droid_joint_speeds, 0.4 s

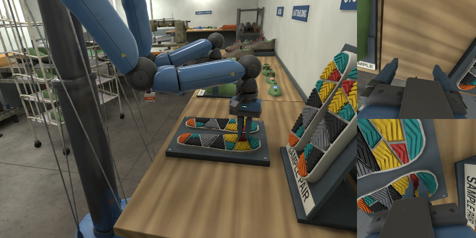R joints -20 22 74 0 -96 -59, 540 -46 47, 0 0 -100, 98 -18 0, 13. L joints 17 -2 112 0 -110 -9, 400 311 83, 0 0 -100, 13 -99 0, 94. Torso joints 791. Base. Camera 525 -781 432, -25 88 -41, 97 26 -5

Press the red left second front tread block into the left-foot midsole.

[-0.01, -0.01, 0.00, 0.00, 0.01, 0.01, 0.86, 0.00, 0.00, 0.00, 0.00, 0.00, 0.00, 0.00, 0.000, 0.000, 0.000, 0.000]
